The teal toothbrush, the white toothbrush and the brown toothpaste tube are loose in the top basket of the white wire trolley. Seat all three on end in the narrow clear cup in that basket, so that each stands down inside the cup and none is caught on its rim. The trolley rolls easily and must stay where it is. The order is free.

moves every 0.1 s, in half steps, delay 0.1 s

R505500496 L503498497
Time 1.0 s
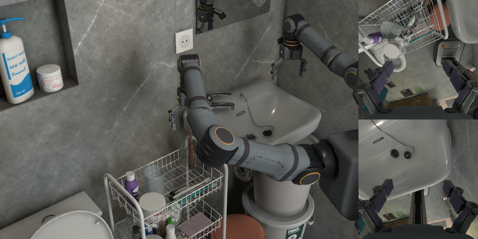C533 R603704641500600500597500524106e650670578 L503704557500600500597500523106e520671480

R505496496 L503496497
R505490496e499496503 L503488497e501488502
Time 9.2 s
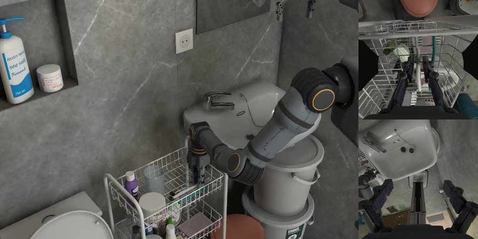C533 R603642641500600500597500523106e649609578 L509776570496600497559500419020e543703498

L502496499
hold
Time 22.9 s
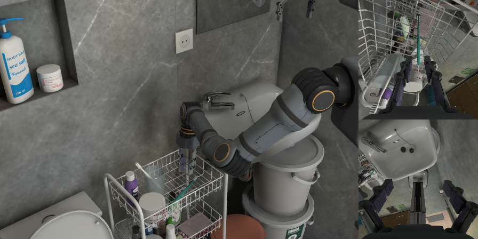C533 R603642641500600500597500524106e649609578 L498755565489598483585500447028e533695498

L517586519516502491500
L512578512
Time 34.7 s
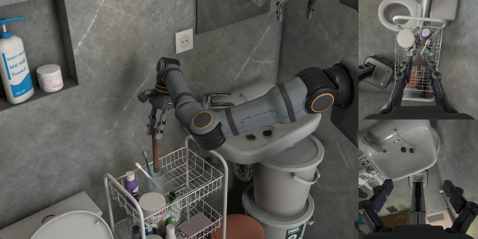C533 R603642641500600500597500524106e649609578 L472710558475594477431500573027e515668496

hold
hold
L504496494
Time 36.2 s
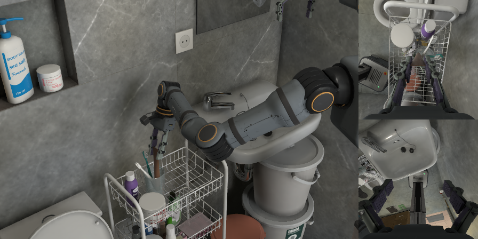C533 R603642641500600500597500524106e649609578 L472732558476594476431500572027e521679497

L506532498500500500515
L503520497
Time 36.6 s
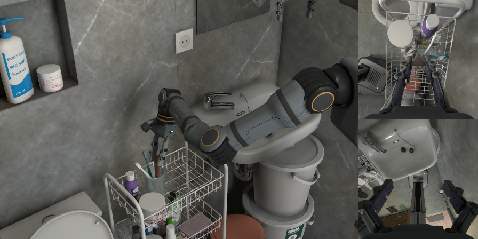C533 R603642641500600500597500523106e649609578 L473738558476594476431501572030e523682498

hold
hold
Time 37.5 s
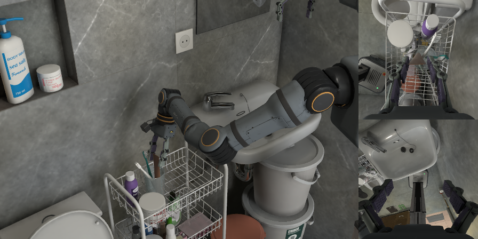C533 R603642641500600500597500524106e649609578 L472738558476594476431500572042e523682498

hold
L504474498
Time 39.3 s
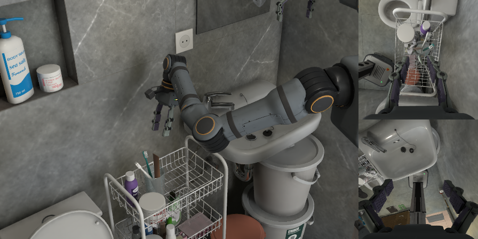C533 R603642641500600500597500524106e649609578 L478709563476594476431500572042e518674501

hold
hold
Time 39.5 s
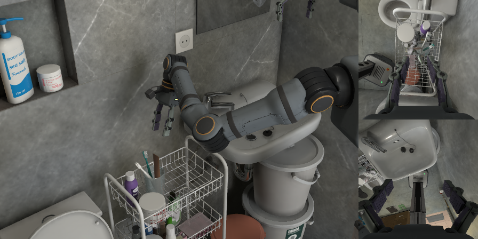C533 R603642641500600500597500524106e649609578 L478709563475594476431500572042e518674501

hold
hold
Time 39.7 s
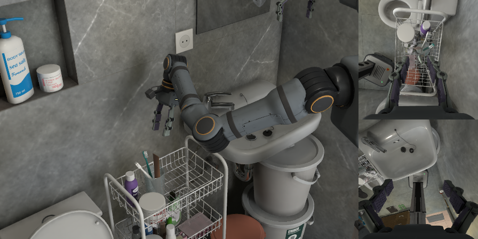C533 R603642641500600500597500523106e649609578 L478709563475594476431500572042e518674501

hold
hold
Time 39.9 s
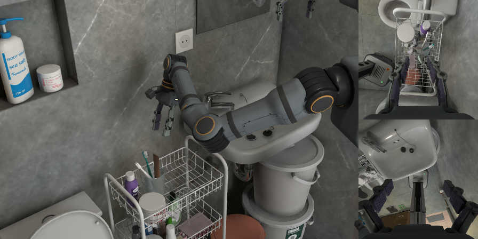C533 R603642641500600500597500523106e649609578 L478709563476594476431500572042e518675501

hold
hold
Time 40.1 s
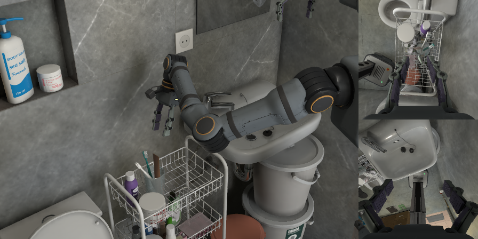C533 R603642641500600500597500523106e649609578 L478709563476594476431500572042e518675501

hold
hold
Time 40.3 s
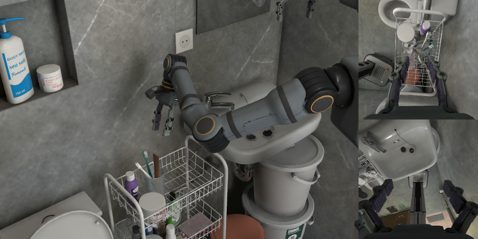C533 R603642641500600500597500523106e649609578 L478709563476594476431500572042e518675501

done
